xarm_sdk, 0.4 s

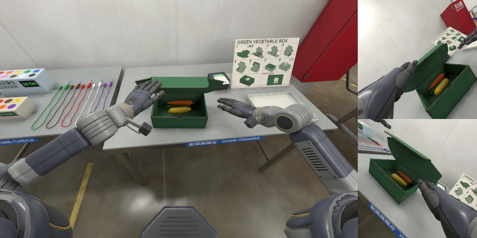R 479 -215 133, 14 23 -96, 92 32 21, 30, tips 56 104 75, 26 144 96, 4 154 102, -18 145 97, -40 123 85. L 486 105 207, 46 -21 -86, -81 28 -51, 30, tips 55 -104 74, 27 -144 97, 4 -154 102, -18 -144 97, -39 -123 85. Base. Head 0 50. Camera 110 -1 588, 64 0 -77, 0 -100 0
right.set_servo_cartesian([479.3, -215.4, 132.5, 167.5, -9.9, 111.3])
right.set_gripper_position(266)
right.move_thumb(55.7, 103.6, 74.6)
right.move_index(26.4, 143.8, 96.5)
right.move_middle(4.4, 153.5, 101.6)
right.move_ring(-17.7, 144.8, 97.5)
right.move_little(-39.6, 122.9, 85.4)
left.set_servo_cartesian([486.3, 105.0, 206.7, -149.5, -2.0, -110.4])
left.set_gripper_position(262)
left.move_thumb(55.4, -104.1, 73.9)
left.move_index(26.5, -143.6, 96.6)
left.move_middle(4.0, -153.8, 102.0)
left.move_ring(-17.7, -144.3, 97.4)
left.move_little(-39.4, -122.6, 84.9)
base.move(0.0, 0.0, 0.0)
head.move(0.0, 49.9)

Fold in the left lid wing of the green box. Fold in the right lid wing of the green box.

right.set_servo_cartesian([510.9, -278.4, 165.4, 171.2, -9.7, 107.6])
right.set_gripper_position(261)
right.move_thumb(55.9, 103.6, 74.1)
right.move_index(26.3, 143.7, 96.6)
right.move_middle(4.4, 153.3, 102.3)
right.move_ring(-17.7, 144.3, 97.9)
right.move_little(-40.3, 122.6, 85.8)
left.set_servo_cartesian([483.0, 205.2, 201.7, -153.8, -3.5, -110.9])
left.set_gripper_position(256)
left.move_thumb(55.4, -103.8, 74.2)
left.move_index(26.6, -143.4, 96.5)
left.move_middle(3.9, -153.6, 102.5)
left.move_little(-39.4, -122.5, 85.0)
base.move(0.2, -0.1, 0.0)
head.move(0.0, 49.8)
